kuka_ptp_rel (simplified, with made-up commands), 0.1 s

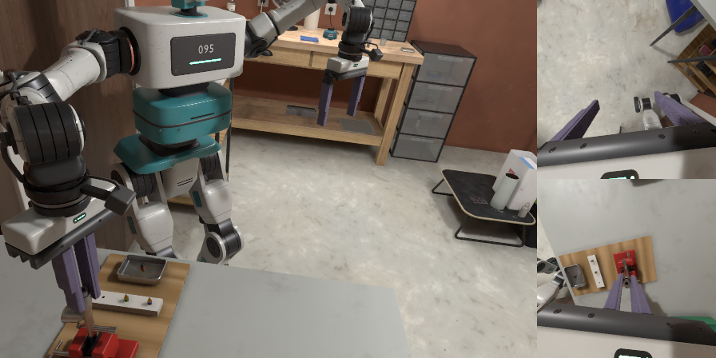R joints 87 46 -62 43 69 -105 152, 564 -506 172, 0 0 -100, 36 -93 0, 17. L joints -33 133 41 110 123 -78 43, 411 272 227, 0 0 -100, 0 -100 0, 128. Torso joints 336. Camera 990 -607 629, -58 62 -52, 68 72 10

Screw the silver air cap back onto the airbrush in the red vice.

R: PTP_REL {A1 -0.04, A2 -0.08, A3 0.11, A4 -0.12, A5 -0.10, A6 0.02, A7 1.13}
R: GRIP(31.8)
L: PTP_REL {A1 -0.07, A2 0.04, A3 0.00, A4 -0.08, A5 0.01, A6 0.01, A7 -0.05}
